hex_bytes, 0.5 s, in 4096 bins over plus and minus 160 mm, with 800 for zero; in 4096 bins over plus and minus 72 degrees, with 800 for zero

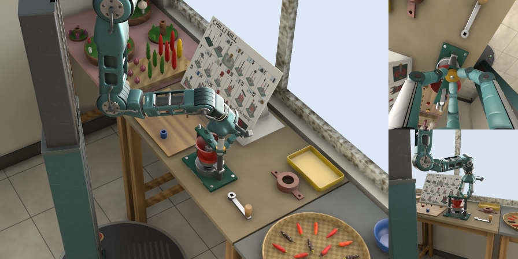R 85 1426 1454, -3 100 7, -91 0 -41, 23, tips 0 -21 152, 16 9 151, -18 10 152. Base. Camera 1590, 0 68 73, 100 0 0

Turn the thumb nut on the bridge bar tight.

800800800800800800CF78007ED80183281A7FF7CF81A7FE800800800
